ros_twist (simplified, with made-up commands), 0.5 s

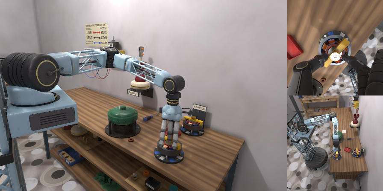R 623 -167 118, 0 -1 -100, -77 -64 1, 41, tips 0 -33 176, 30 123 158, 0 31 178, -30 125 157. Base. Camera 13 -741 583, 57 77 -29, 81 -59 3

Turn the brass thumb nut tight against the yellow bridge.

twist: {linear: {x: 0.000, y: 0.000, z: -0.003}, angular: {x: 0.00, y: 0.02, z: 1.53}}
gripper: {position: 0.031}
thumb: {thumb_x: 0.000, thumb_y: 0.010, thumb_z: 0.000}
index: {index_x: 0.000, index_y: 0.000, index_z: 0.000}
middle: {middle_x: 0.000, middle_y: -0.008, middle_z: 0.001}
ring: {ring_x: 0.000, ring_y: 0.000, ring_z: 0.000}
cmd_vel: {linear: {x: 0.000, y: 0.000}, angular: {z: 0.000}}
